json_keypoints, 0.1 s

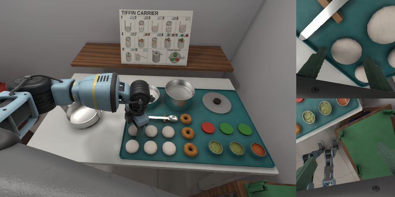R 368 -342 317, 0 -1 -100, 0 -100 1, 110. L 432 158 39, -15 13 -98, -64 -77 0, 68. Base. Head 16 49. Camera 178 21 572, 63 18 -76, 27 -96 0
{"right": {"points": [367.5, -341.2, 437.4, 367.6, -276.9, 317.1, 367.7, -406.9, 317.8]}, "left": {"points": [450.7, 142.6, 156.1, 403.9, 124.7, 38.6, 460.4, 192.1, 38.7]}, "base": [0.0, 0.0, 0.000], "head": [0.275, 0.863]}

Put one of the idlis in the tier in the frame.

{"right": {"points": [367.3, -341.3, 437.5, 367.4, -277.0, 317.1, 367.5, -407.0, 317.9]}, "left": {"points": [450.4, 142.8, 142.2, 403.9, 124.7, 24.6, 460.4, 192.1, 24.7]}, "base": [-0.1, 0.0, 0.000], "head": [0.274, 0.863]}
